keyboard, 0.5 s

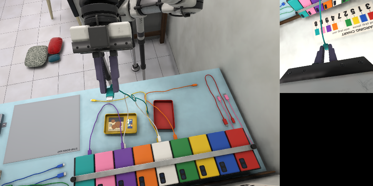R -77 297 161, 6 62 -78, 100 0 7, 15. Base. Camera 795, -4 90 44, 100 5 0

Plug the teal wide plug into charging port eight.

> a7 r47 w7 k2 e1 x15
